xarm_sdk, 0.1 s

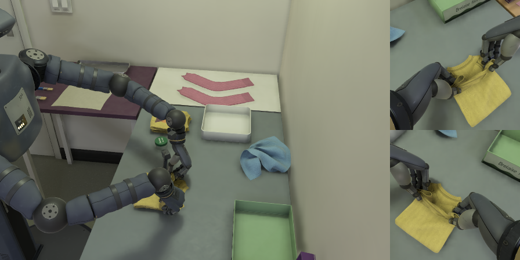R 604 -68 40, -50 33 -80, 86 19 -47, 2, tips 15 36 126, 19 53 126, 3 53 127, -13 48 122, -28 49 109. L 606 48 40, -51 -33 -80, -86 19 47, 0, tips 15 -37 126, 20 -53 126, 5 -51 127, -13 -47 122, -28 -49 109. Base. Camera 802 -962 1042, -8 79 -60, 99 11 1
right.set_servo_cartesian([604.4, -67.8, 40.3, -149.8, -22.2, 90.0])
right.set_gripper_position(16)
right.move_thumb(14.6, 36.3, 125.7)
right.move_index(19.0, 53.5, 126.1)
right.move_middle(2.8, 52.6, 126.9)
right.move_ring(-12.9, 47.6, 122.1)
right.move_little(-27.8, 49.2, 109.2)
left.set_servo_cartesian([605.6, 48.4, 40.5, 149.6, -22.2, -90.1])
left.set_gripper_position(1)
left.move_thumb(15.1, -37.0, 125.7)
left.move_index(20.3, -53.0, 126.4)
left.move_middle(4.8, -51.2, 127.3)
left.move_ring(-12.5, -46.7, 121.8)
left.move_little(-27.6, -49.1, 109.4)
base.move(0.0, 0.0, 0.0)

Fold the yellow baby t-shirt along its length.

right.set_servo_cartesian([605.9, -67.6, 39.9, -150.9, -22.3, 89.9])
right.set_gripper_position(0)
right.move_thumb(17.6, 61.3, 115.7)
right.move_index(19.7, 39.7, 120.7)
right.move_middle(4.9, 43.8, 122.8)
right.move_ring(-12.6, 48.2, 122.0)
left.set_servo_cartesian([608.0, 48.6, 40.1, 150.7, -22.1, -90.5])
left.set_gripper_position(0)
left.move_thumb(17.1, -62.0, 115.7)
left.move_index(20.3, -40.0, 121.3)
left.move_middle(4.7, -41.7, 122.6)
left.move_ring(-12.5, -47.4, 121.5)
left.move_little(-27.1, -49.4, 109.3)
base.move(0.2, 0.0, 0.0)
